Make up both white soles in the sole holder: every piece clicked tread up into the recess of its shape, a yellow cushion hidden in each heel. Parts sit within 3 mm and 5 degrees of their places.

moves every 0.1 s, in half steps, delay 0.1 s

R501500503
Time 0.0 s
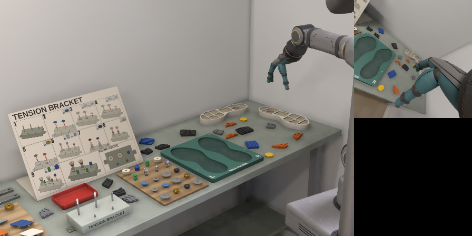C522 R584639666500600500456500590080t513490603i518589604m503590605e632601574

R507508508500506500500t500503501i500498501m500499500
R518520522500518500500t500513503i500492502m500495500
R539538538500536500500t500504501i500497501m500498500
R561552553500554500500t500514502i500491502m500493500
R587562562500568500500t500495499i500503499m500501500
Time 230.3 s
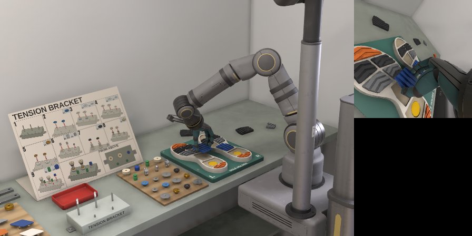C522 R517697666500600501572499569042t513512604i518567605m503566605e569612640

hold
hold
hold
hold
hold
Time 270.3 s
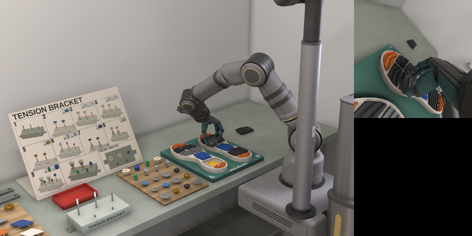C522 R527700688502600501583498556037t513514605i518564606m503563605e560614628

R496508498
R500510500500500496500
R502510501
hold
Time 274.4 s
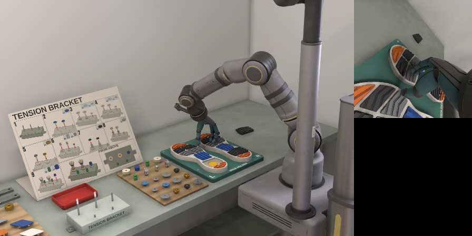C522 R521699684489599493582514555049t513509605i518570606m503571606e561613629

hold
R504496502t500497500i500503500m500502499
R511486510t500491500i500509500m500509500
R522476522501500498500t500486500i500514500m500514500
R543470544502498496500t500485499i500515499m500515500
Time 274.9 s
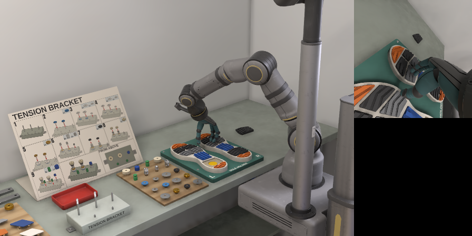C522 R521699684488599492582514555054t512506605i518573606m503573605e562613629

R564470564503498495500
R587476584504496493500
R603480599505496494500
R610488607506496492500
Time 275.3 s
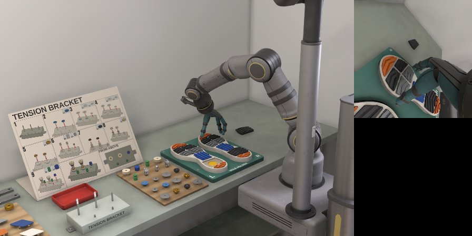C522 R529694693490599493582512556080t512492604i518588605m503587605e565611630

R612494610506496492500
R614502611507496490500
R613508609506496492500
R607514603506496492500
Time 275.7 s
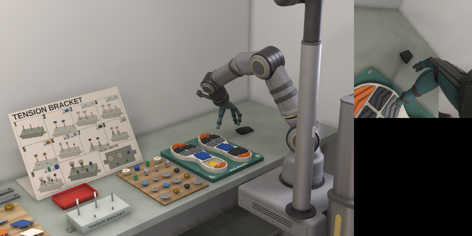C522 R546693709495600496581507558080t512491604i518588605m503588605e568611635

R595520591505498494500
R575526574505498494500
R553530554504498496500
R533526532
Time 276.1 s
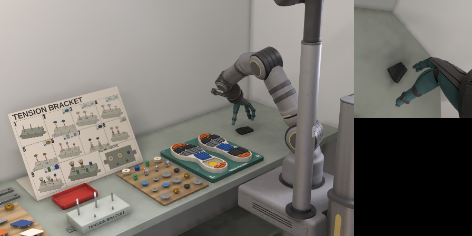C522 R561696724499600499580502560080t512491604i518588605m503588605e568613641

hold
hold
hold
hold
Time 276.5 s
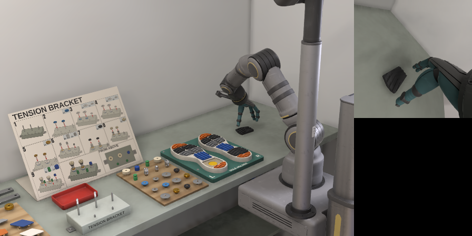C522 R566699728500600500580500560080t512491604i518588605m503588605e567615644

hold
hold
hold
R498500499
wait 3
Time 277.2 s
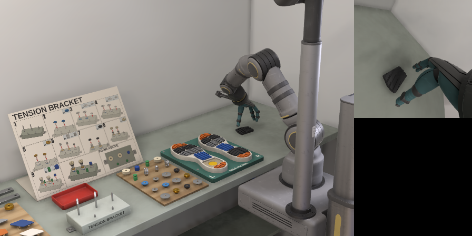C522 R565699728500600500580500560080t512491604i518588605m503588605e567615644

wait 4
R500514518500498500500
R497528532
R492544543
R486548540
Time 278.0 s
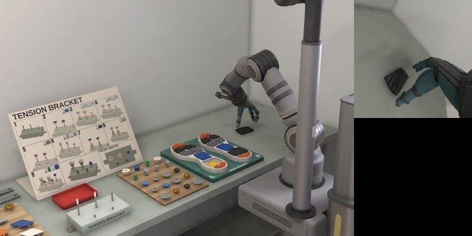C522 R565701731500600500579500561080t512491604i518588605m503588605e566616646

R488548528
R492542516
R499530506
hold
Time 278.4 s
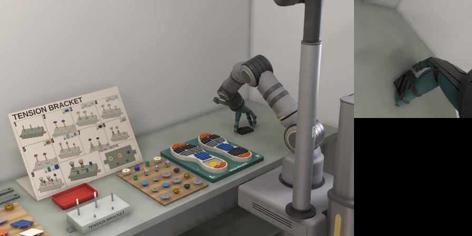C522 R563709735500600500579500561080t512491604i518588605m503588605e563622651

hold
hold
R500498500t500505501i500497501m500497500
R500496500t500511501i500492501m500492500
Rt500514500i500488500m500488500
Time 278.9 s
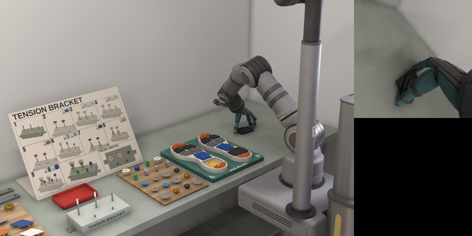C522 R563710735500600500579500561080t512492604i518587605m503588605e562623651

Rt500511500i500490500m500488500
Rt500501500i500499500m500497500
Rt500503501i500501501m500502500
Rt500508501i500498501m500501500
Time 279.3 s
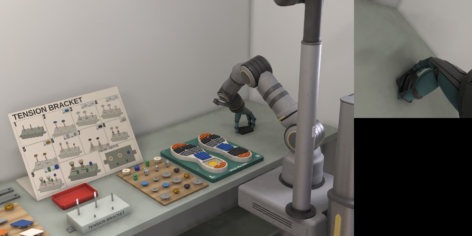C522 R563709735500600500579500561065t513500604i518578605m503577605e562623651

Rt500511501i499495501m500499500
R500486500t501509501m500497500
R499466497t501509500i500493500m500496500
R490446479500498500500t501508500
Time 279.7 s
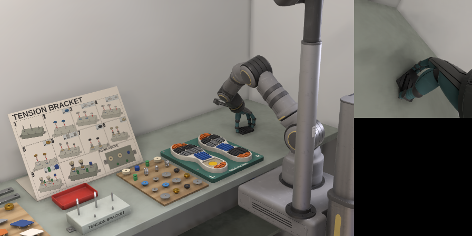C522 R563709735500600500579500561064t512503605i518580606m503580605e562623651

R475436447500496500500m500496500
R458438410498494499500
R443446377498492499500t500510500i499493501m500496500
R435458358498490499500
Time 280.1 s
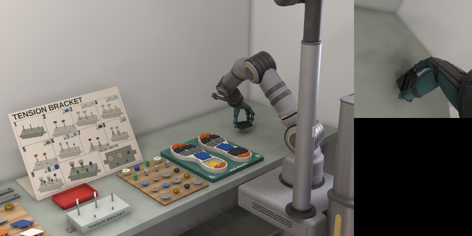C522 R560701729500600500578500562063t513502605i518579605m503578605e565617645

R430468346500490500500
R429478343498490499500
R427484342498490499500
R427490342498490499500
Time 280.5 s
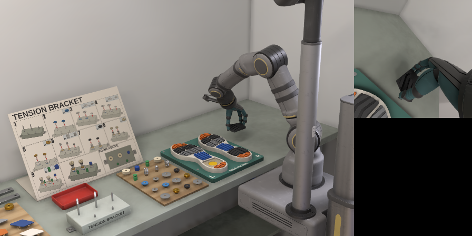C522 R550695706500600501575500566063t513503605i517579606m503578605e571608631

R427494342498488499500
R427498342498490499500
R427502342498490499500
R430508346498490499500
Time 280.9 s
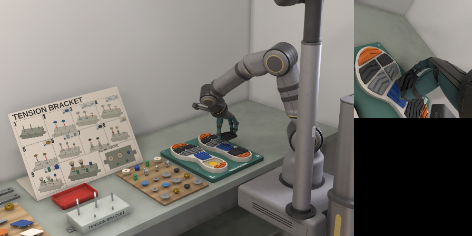C522 R539694682500600500571500571063t513503605i517579606m503578605e577605623

R433516354498490499500
R442524375498492499500
R456532401498494499500
R472530435
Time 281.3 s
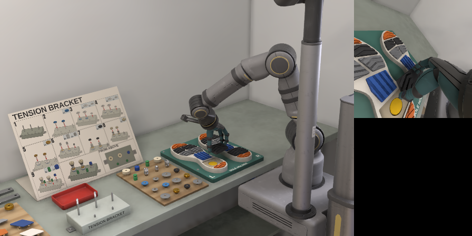C522 R528695659500600500567499574063t513503605i517579606m503578605e575605619

R486520466499498502500
hold
hold
R500500500
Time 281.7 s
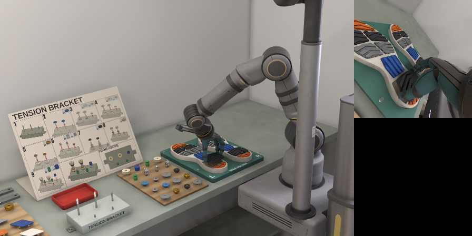C522 R525699651500600500566500575063t513502605i517579606m503578605e572607617

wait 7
R501500503
hold
hold
R500506504498500495500
R498514504496500489500
R498516504t499511500i501493500
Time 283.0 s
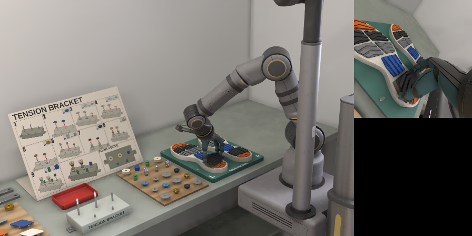C522 R525699651500600500566500576064t513502605i517579606m503578605e572607617

R498514504
hold
hold
hold
